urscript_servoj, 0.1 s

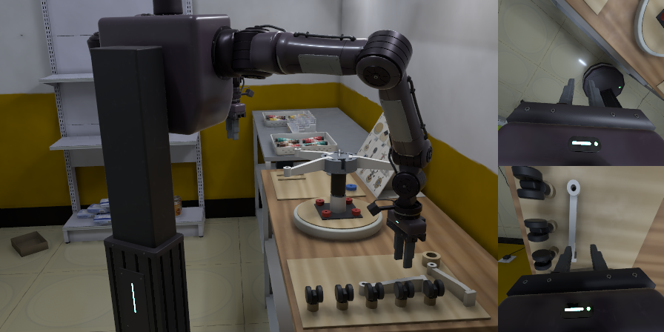R joints 76 98 -130 92 -37 0 -46, 210 -566 89, -1 0 -100, 77 64 0, 35. L joints 101 23 -115 87 -70 11 -52, 519 104 279, 0 0 -100, -44 -90 0, 25. Torso joints 848. Base. Camera -927 -746 693, 84 46 -30, 47 -88 -3
servoj([1.3305, 1.7094, -2.2607, 1.6071, -0.6468, 0.0046, -0.8098]) # right
rq_move(173) # right
servoj([1.7634, 0.3934, -2.0044, 1.5153, -1.2206, 0.1963, -0.9055]) # left
rq_move(198) # left
set_torso([0.848])
set_base([0.000, 0.000, 0.0000])

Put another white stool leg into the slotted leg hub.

servoj([1.2116, 1.6799, -2.2499, 1.5608, -0.5398, 0.0496, -0.6561]) # right
servoj([1.7638, 0.3938, -2.0047, 1.5145, -1.2208, 0.1970, -0.9068]) # left
